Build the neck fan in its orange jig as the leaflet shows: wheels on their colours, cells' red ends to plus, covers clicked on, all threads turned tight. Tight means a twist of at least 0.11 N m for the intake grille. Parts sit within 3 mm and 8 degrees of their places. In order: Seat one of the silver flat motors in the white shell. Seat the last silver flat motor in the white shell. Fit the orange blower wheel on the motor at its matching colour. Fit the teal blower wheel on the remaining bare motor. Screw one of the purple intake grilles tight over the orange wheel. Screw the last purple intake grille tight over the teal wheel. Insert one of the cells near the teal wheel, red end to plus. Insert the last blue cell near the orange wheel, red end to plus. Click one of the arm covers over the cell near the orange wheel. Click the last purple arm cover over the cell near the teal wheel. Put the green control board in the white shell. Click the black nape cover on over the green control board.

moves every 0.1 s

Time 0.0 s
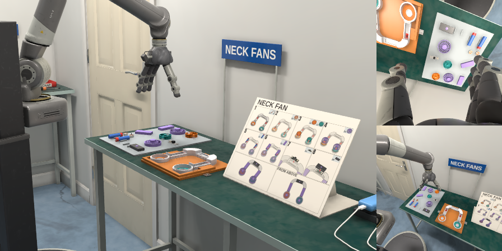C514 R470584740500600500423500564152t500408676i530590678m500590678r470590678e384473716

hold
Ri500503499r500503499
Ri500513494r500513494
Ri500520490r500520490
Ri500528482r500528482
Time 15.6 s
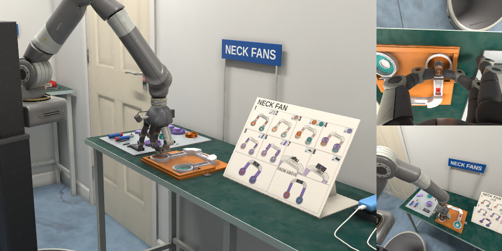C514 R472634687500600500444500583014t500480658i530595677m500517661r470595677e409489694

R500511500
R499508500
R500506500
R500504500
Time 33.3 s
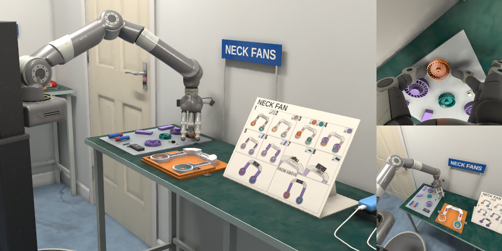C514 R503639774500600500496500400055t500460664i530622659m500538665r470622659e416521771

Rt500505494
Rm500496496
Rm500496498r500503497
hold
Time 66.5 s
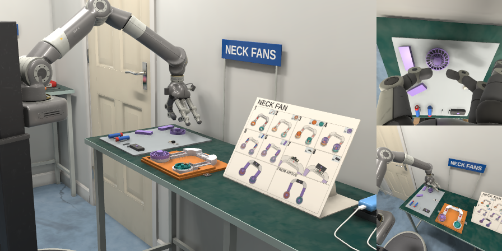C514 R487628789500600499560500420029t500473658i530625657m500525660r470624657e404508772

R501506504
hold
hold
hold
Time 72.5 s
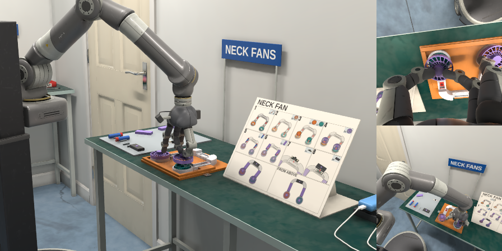C514 R495627657500600500456500590015t500479659i530597676m500517660r470595676e418501683

R500500501500500500500
hold
hold
R499503500498500499500
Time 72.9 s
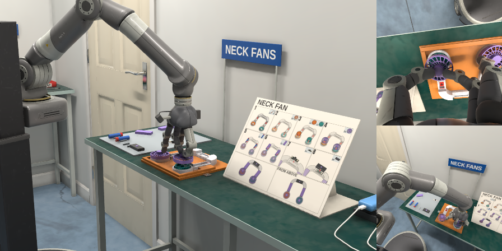C514 R495627657500600500456501590015t500479659i530596676m500517660r470595676e418501683

R497506500496500498500
R497507501496500498500
R498508500
R500507500499500499500
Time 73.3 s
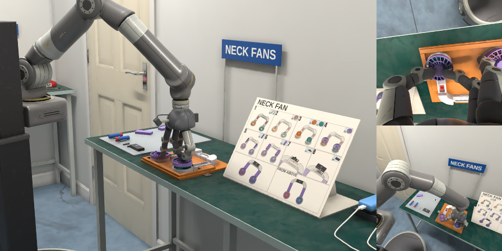C514 R494630657503600495456505590015t500479659i530596676m500517660r470595676e418500685

R500506500
R500505501
R500504501
R500503500
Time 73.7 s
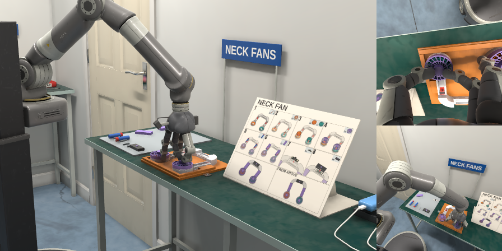C514 R494632657503600495456506590015t500479659i530596676m500517660r470595676e418501685

R500502500
Rt500520486i500499500
hold
hold
R500501500500508500500
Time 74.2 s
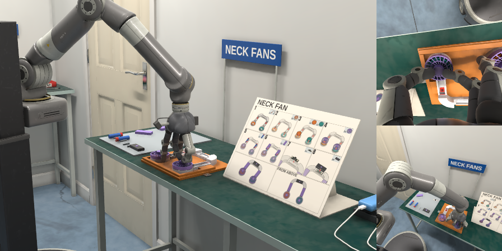C514 R494633657503600495458506590015t500479660i530595676m500517660r470595676e419501684

R500501501500518500500
R500501501500530500500
R500501500500541500500t500521485i500499500m500472481e510504519
R500501500500548500500
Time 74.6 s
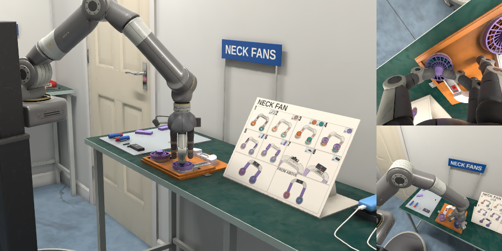C514 R494633657500600494508506600015t500479660i530594676m500517660r470595676e421502690

R500501500500551500500
R500501500500552500500
R499501500500552500500
R499501500500552500500
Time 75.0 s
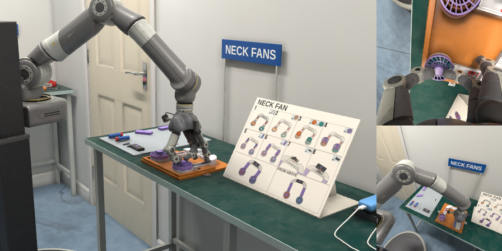C514 R494633657496600496577505564015t500479659i530594676m500517660r470595676e426505697

R499501500501552500500
R499501500501552500500
R498501500500552500500
R498501501500549501500
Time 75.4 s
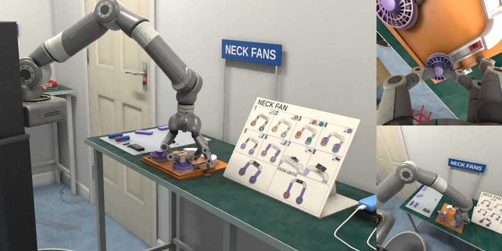C514 R494633657495600500600505500015t500479659i530594676m500517660r470595676e429509702

R498501501500545501500
R498501501500540500500
R498501501500534500500
R498501501500525500500
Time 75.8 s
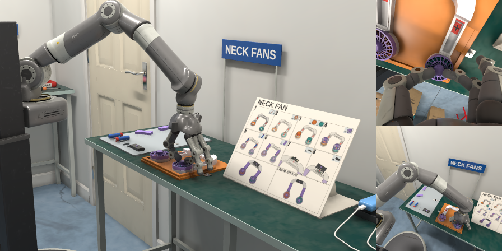C514 R494633657496600503578505438015t500479659i530594676m500517660r470595676e431511706

R498501502500516500500
R498501502500508500500
hold
hold
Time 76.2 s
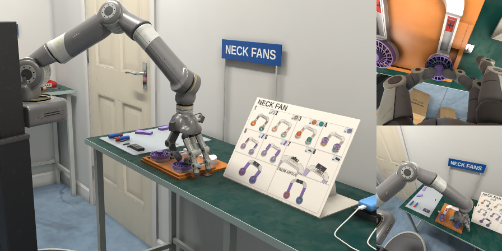C514 R494633657497600503571505430015t500479659i530594676m500518660r470595676e432511707

R498501502501507501500
R498501502501517501500
R498501502500528500500
R498501502500538500500e505506515
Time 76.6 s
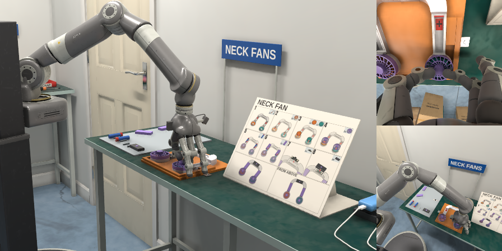C514 R494633656498600504553505415015t500479659i530594676m500518660r470595676e432512709

R498500502501543500500
R498501501501543500500
R497501501501539500500
R499501502500532500500
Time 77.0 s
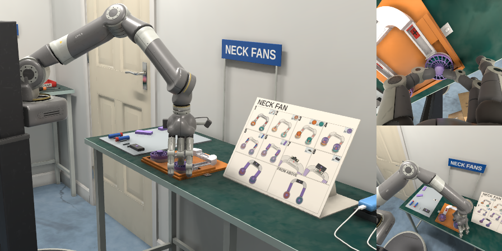C514 R494633656501600506488506401015t500479659i530594676m500518660r470595676e434515715

R500501502500522500500
R500501502500514500500
hold
hold
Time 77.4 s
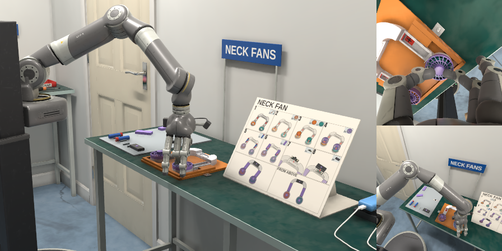C514 R494633656502600505471506404015t500480659i530594676m500518661r470595676e435516718

hold
R500500500500500500500
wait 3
Rt500513492m500481490
Rt500502499m500496499
Rt500499500m500501500
Rt500497500m500503500
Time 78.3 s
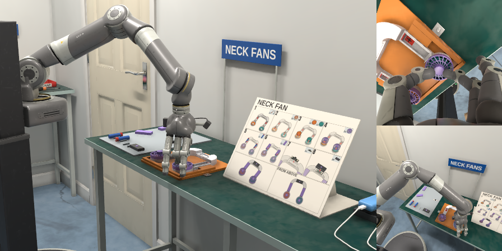C514 R494633656502600505472506404016t500479659i530594676m500518661r470595676e435516718

Rt500496500m500504500
Rt500494500i500506498m500505500r500505497
Rt500497499i500516492r500517491
Ri500517491m500501499r500520488
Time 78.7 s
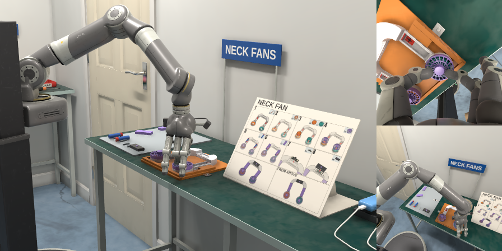C514 R494633657502600505471506404025t500474659i530600674m500523661r470600673e435516718

Ri500516490r500517489
Rt500501500i500515489r500513491
Ri500513490r500509494
Rt500501500r500507495
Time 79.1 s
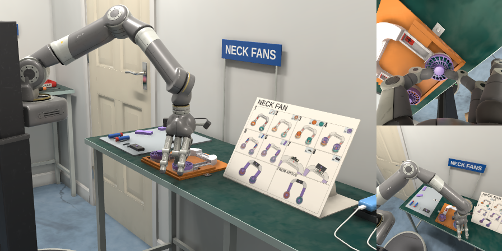C514 R494633657502600505471506404024t500475658i530620661m500522660r470621660e435516718

Ri500505496r500504497
hold
hold
R500495501500501500500r500501499
R499489501
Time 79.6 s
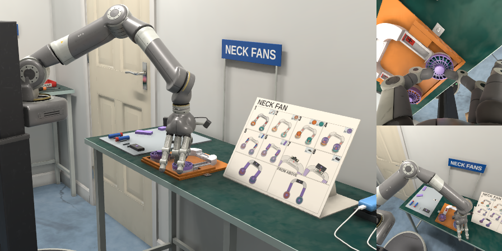C514 R494631657502600505471506405024t500475658i530625657m500522660r470624657e435516718

R498483502t500503498i500499501m500495498r500499501
R498481504500498501500t500500499i500500499m500499500r500500499
R495483510498491501500t500504498i500498501m500494497r500498501
R490489516496483501500t500500501i500501499m500501501r500501499
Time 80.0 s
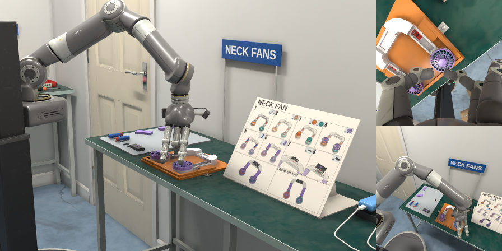C514 R492624660501600503480503402018t500477657i530620661m500519658r470620661e431511721

R483494525496474501500i500505496r500505496
R479498532498467501500i500505496r500505496
R477500536499463500500i500503497r500503497
R475500537499462500500
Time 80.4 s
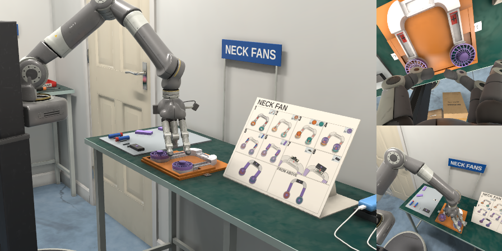C514 R483623674501600500531500405020t500477658i530623658m500521660r470624658e422499727

R475500537500461501500i500501499
R475500537500461501500i500503497r500503497
R475500537500461501500
R475499537500461501500
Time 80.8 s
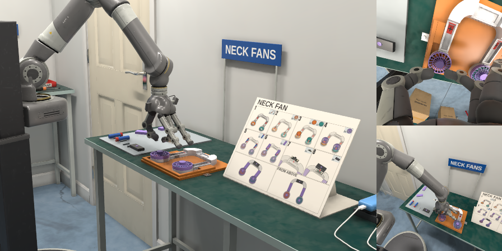C514 R471623691501600500580499440021t500477658i530622659m500521660r470622659e410488728

R475499537500462501500
R475500537500462501500
R475500537501462501500
R476500537501462501500
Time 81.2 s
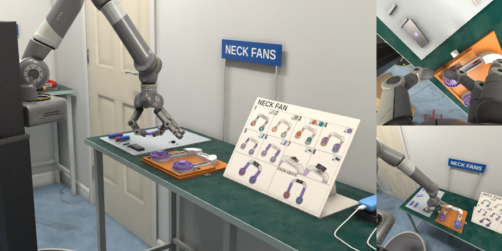C514 R460623707500600500600500496021t500477658i530622659m500521660r470622659e399481728

R476500537500461500500
R475500537500461500500
R474500537500462501500
R475500537500462501500
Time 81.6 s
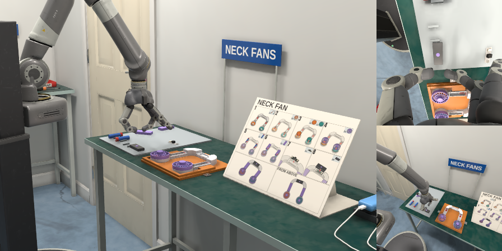C514 R449623724501600500584500555021t500477658i530622659m500521660r470622659e390476728

R476500537500462501500
R476500537500462500500
R475500537500461500500
R475500537501461501500
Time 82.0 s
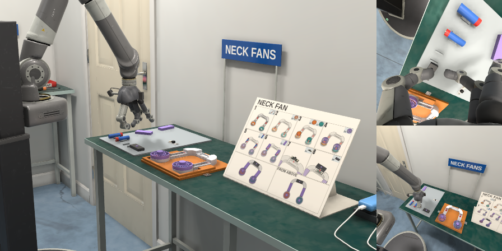C514 R438623741501600500537500593021t500477658i530622659m500521660r470622659e383473728

R475500537501462501500
R476500536500462500500
R476501536500462500500
R476503534500464501500
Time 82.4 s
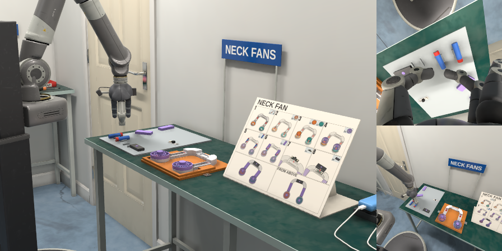C514 R427624757501600499478501598021t500477658i530622659m500521660r470622659e379472730

R480507530501469501500
R484510525501475500500
R488513519500481500500
R491513513500487500500
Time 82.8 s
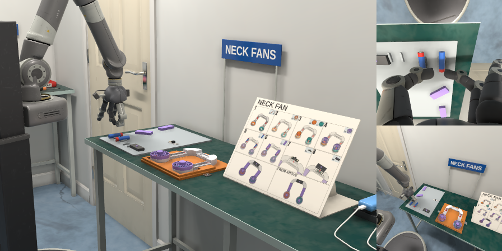C514 R420628767501600499445501584021t500477658i530622659m500521660r470622659e381474735

R496511507501493500500
R498507502
R500503500
R500501500
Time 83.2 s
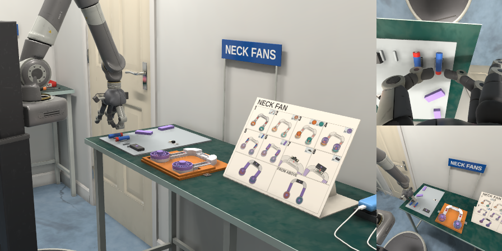C514 R420631768501600500442500581021t500477658i530622659m500521660r470622659e384475737

hold
hold
R499505499500499501500
R499511499
R500514500
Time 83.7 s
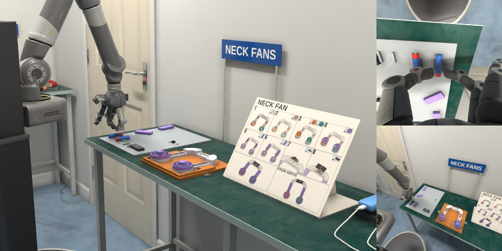C514 R419634768500600500441500581021t500477658i530622659m500521660r470622659e386476738

R499514500
R499512500
R500509499
R500505500
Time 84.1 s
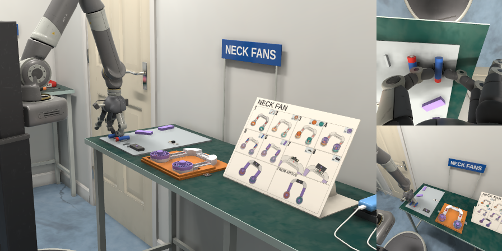C514 R419639768500600500441500581021t500477658i530622659m500521660r470622659e390479741

R500503500
hold
hold
hold
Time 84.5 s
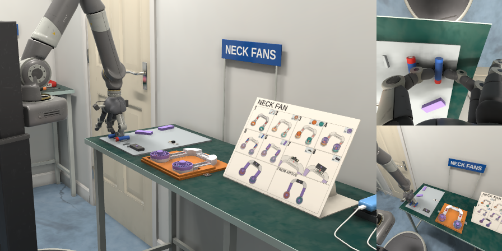C514 R419640768500600500441500581021t500477658i530622659m500521660r470622659e391480742

Rt500504500i500502498m500496500r500503498
Rt500505500m500495500
Rt500505500
Rt500504500i500503497m500495500
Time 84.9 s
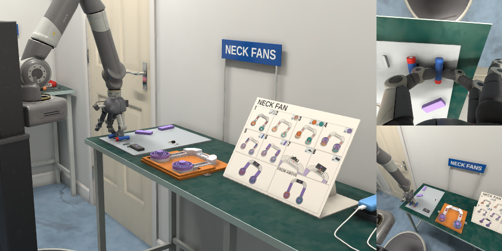C514 R419640768500600500441500581012t500481658i530621660m500516660r470624657e391480742

Rt500499500m500495500
Rm500499500
Rt500502498i500503498m500496497r500498502
Ri500501499r500495505
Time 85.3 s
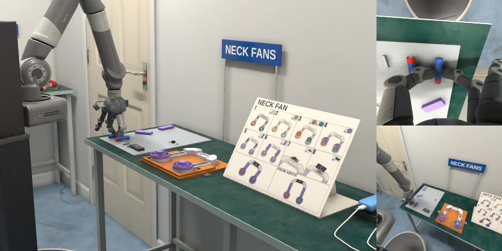C514 R419640768500600500441500581011t500480658i530622660m500514660r470624658e391480742

Rt500504498i500499501m500496498r500493506
Ri500496503m500495498
Rt500504499i500495504
Rt500505498m500493497r500495504
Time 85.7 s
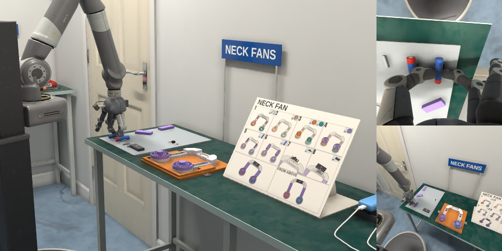C514 R419640768500600500441500581010t500481658i530618663m500515660r470617663e391480742

Ri500494504r500494504
Rt500506497i500494505m500491496r500494504
R500499500i500493505r500495503
R500493500t500507497i500494504m500490495r500494504
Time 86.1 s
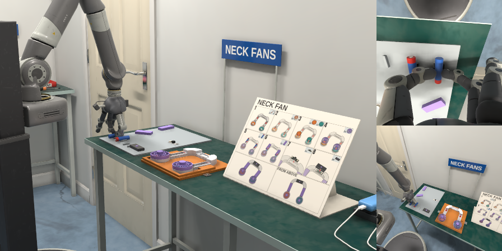C514 R419639768500600500441500581010t500481658i530611668m500515660r470610668e390480742

R500485500i500498501m500489494r500493504
R499477500t500508496i500497502m500488494r500493504
R501471499i500495503m500487493r500494503
R506471493t500509495m500486493r500495503
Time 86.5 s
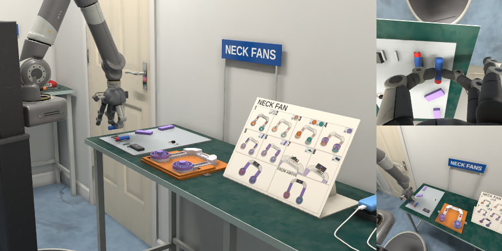C514 R420628767500600500441500581010t500481658i530606671m500515660r470603672e383475736

R513476486i500495503m500486492r500495503
R522486476t500510495i500495502m500485492r500495503
R530495467
R536500461i500496502r500496501e513503492
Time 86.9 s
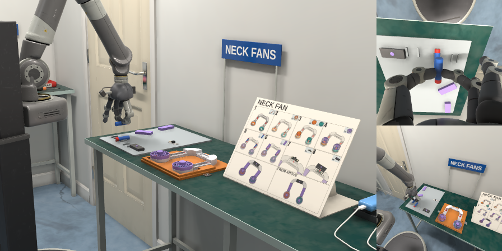C514 R430623755500600501441499581010t500481659i530600674m500515660r470598675e381472728

R540501457i500494503r500497501
R541500456
R541499454
R540500455
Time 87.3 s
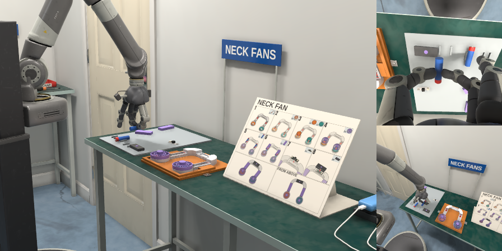C514 R449623735499600501441499581010t500482659i530595676m500515660r470595676e389475723

R540500456
R541500456499501499500
R541500455
R540500455
